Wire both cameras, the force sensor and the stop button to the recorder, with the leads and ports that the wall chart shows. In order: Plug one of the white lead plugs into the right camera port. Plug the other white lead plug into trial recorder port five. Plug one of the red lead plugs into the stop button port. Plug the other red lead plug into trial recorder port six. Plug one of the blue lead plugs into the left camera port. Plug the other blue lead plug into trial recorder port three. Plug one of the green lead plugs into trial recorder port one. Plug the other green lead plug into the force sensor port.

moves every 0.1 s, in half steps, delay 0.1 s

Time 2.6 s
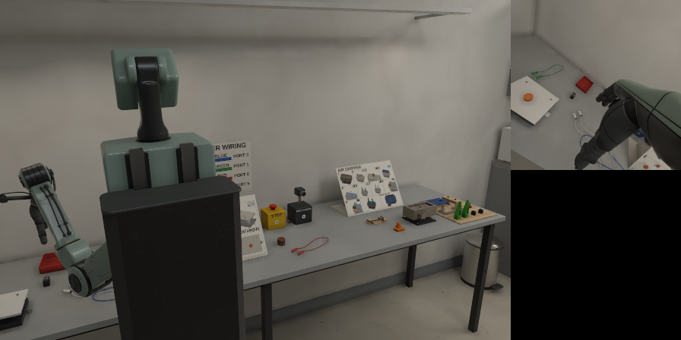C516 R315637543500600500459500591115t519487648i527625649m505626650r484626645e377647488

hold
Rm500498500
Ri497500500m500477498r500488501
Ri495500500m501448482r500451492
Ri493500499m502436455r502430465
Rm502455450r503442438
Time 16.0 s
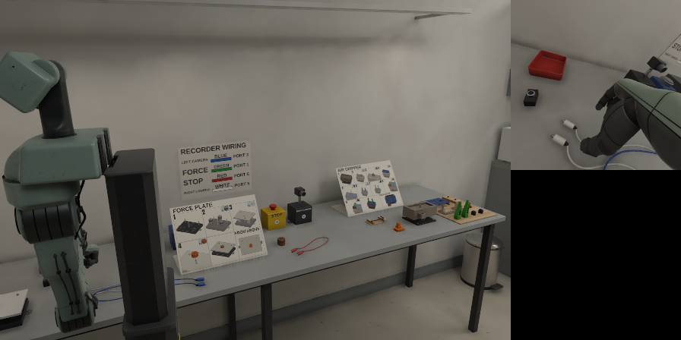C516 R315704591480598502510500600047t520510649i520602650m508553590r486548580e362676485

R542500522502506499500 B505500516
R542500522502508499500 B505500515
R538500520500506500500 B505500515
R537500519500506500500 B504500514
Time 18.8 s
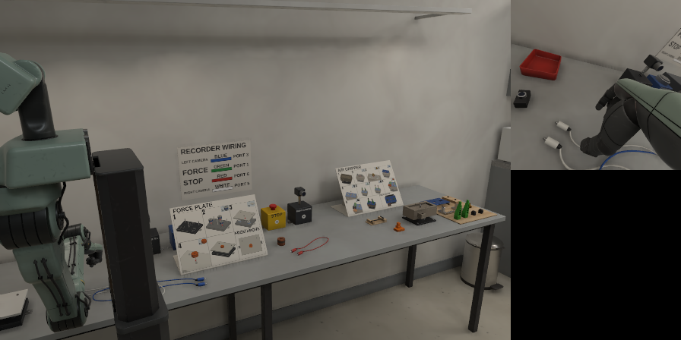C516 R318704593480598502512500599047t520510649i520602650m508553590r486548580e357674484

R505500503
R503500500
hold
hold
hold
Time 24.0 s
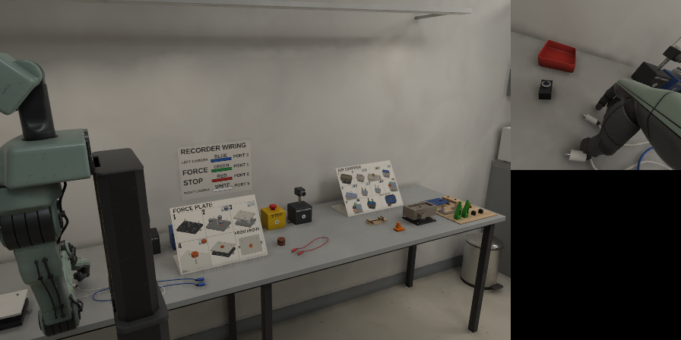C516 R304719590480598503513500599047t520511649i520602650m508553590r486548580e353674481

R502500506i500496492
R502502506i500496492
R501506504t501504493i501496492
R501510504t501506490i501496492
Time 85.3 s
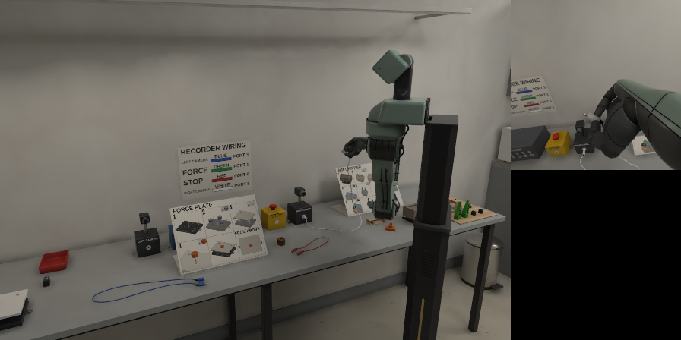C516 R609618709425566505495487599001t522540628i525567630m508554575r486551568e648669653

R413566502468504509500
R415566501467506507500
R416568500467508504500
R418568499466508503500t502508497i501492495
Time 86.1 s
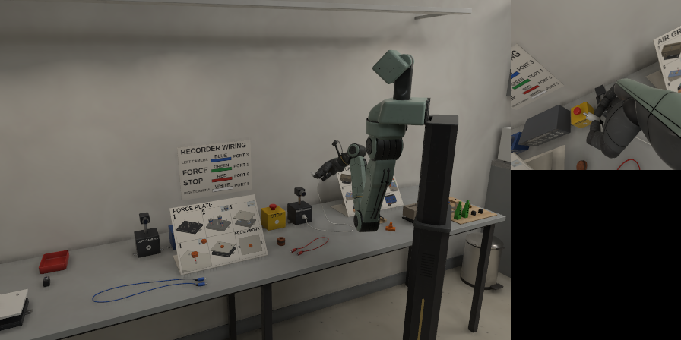C516 R570648708419555481503537593001t522540628i525567630m508554575r486551568e623678640

R419568484466512494500
R419568484468512493500
R416566481468514493500
R415566480469514492500
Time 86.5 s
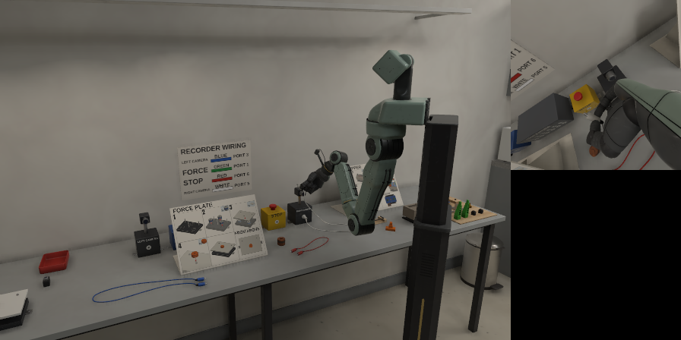C516 R550665704419552474514562577001t522540628i525567630m508554575r486551568e614679635

R415564477472514492500
R416560474472516492500
R416558474472516492500
R414558473474516491500
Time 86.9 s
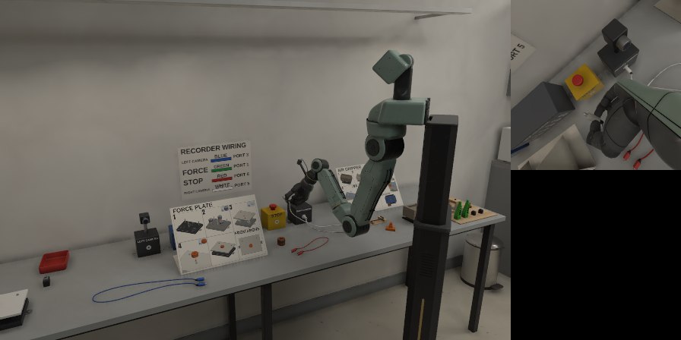C516 R531678698419550471526576560001t522540628i525567630m508554575r486551568e607678633

R413558471477516491500
R413556468477518491500
R413554468477518491500
R413554468478518490500
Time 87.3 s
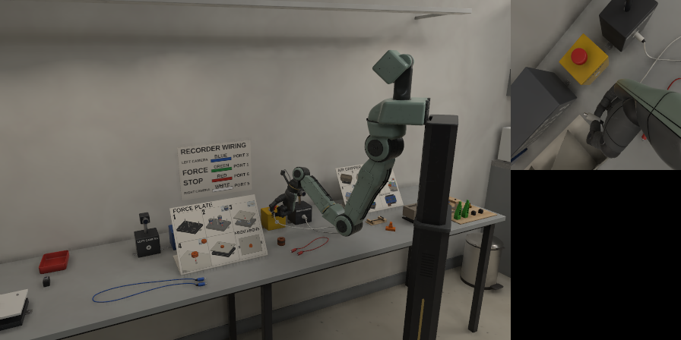C516 R514690692418551472536583543001t522540628i525567630m508554575r486551568e601677633

R413552468481518490500
R415550467481518490500
R422544469482518491500
R434536474485516492500
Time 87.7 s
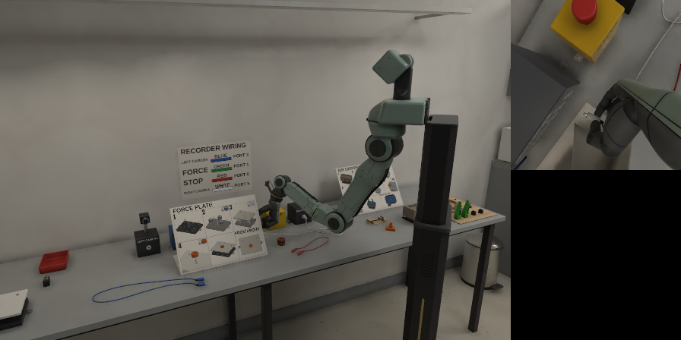C516 R493703684419553475548585522001t522540628i525567630m508554575r486551568e588673634

R453526482489512493500
R471514490495506497500
R487506497497502500500
hold
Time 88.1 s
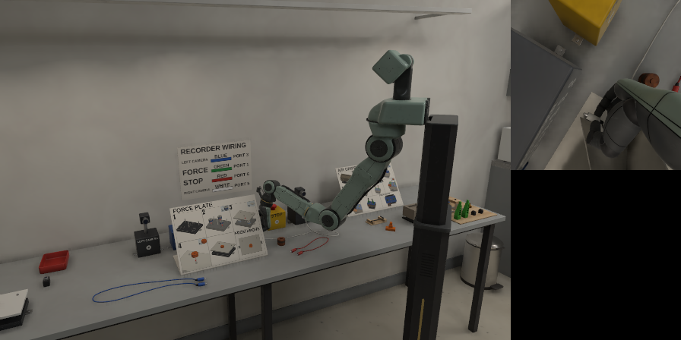C516 R485707681419554477552584514001t522540628i525567630m508554575r486551568e583670635

hold
hold
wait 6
R498504501
R496508508
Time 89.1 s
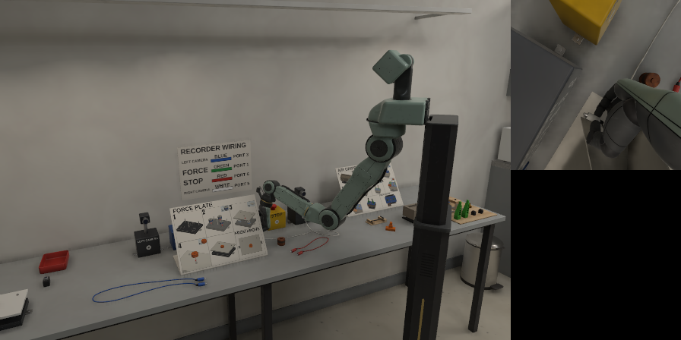C516 R485707682419554477552584514001t522540628i525567630m508554575r486551568e583670635

R494514515499502498500
R491522521
R489524527
R487522532499502498500
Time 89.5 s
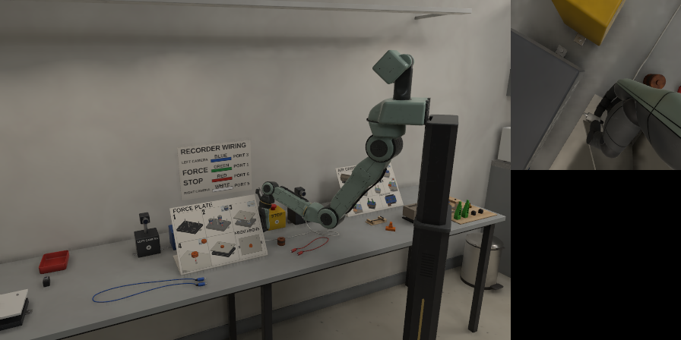C516 R484710684419554477553584513001t522540628i525567630m508554575r486551568e582669637

R489518527
R491512523
R493506516
R496500511
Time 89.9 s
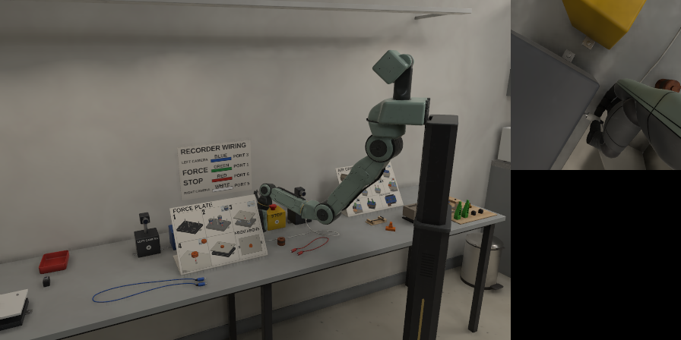C516 R481714691419554477553584512001t522540628i525567630m508554575r486551568e578665642

R500500506
hold
hold
hold
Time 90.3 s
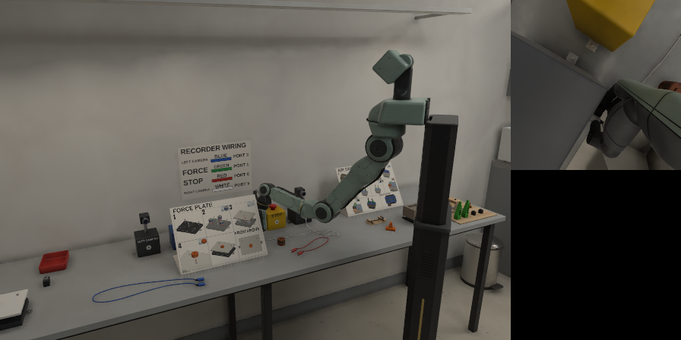C516 R481714692419555477553584512001t522540628i525567630m508554575r486551568e578664642

R498500501
R497500505
R495500509
R495500509
hold
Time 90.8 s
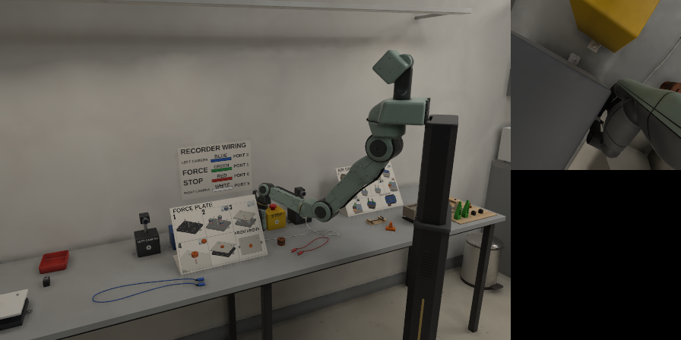C516 R480714694419555477553584512001t522540628i525567630m508554575r486551568e577663644

R500498503
hold
hold
Rt503510496i502491495m500500501
R498500504t504516493i503486492
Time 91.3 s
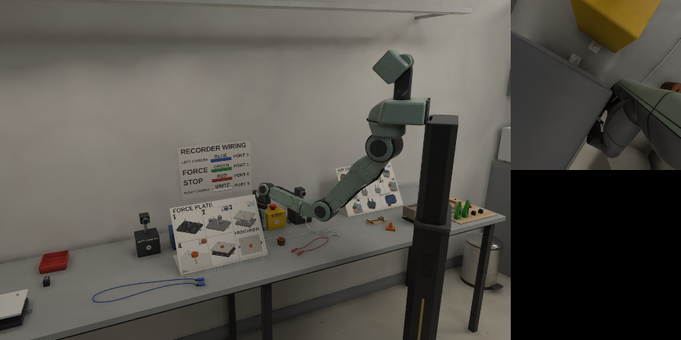C516 R480714694419555477553584512001t522540628i525567630m508554575r486551568e577663644

Rt504517492i503485491
R497500505499502498500i503484491
R495500509496504498500t503517492
R495498512493504498500
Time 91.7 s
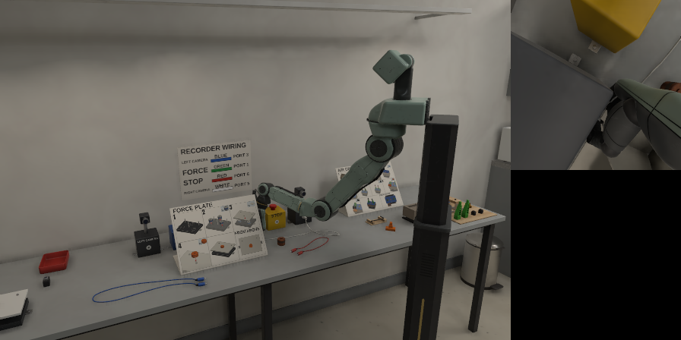C516 R480714694420555478554583511000t522542628i526567630m508554576r486551568e576663644

R493496514493504498500
R490494516493504498500
R489494517493504498500
R488494520494506500500
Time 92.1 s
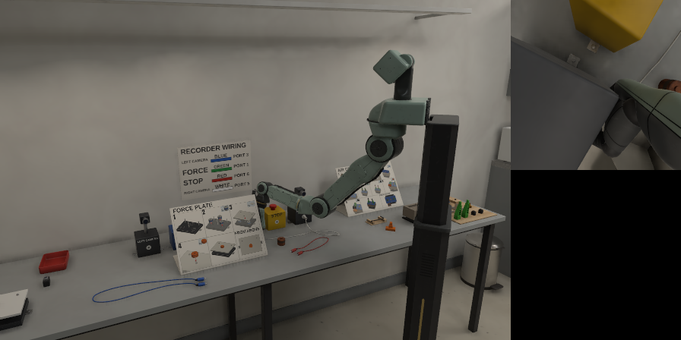C516 R479714695420555477556583504000t520542628i526567630m508554576r486551568e574660647

R490496519494504500500
R488496520497502500500
R487496524
R486496527
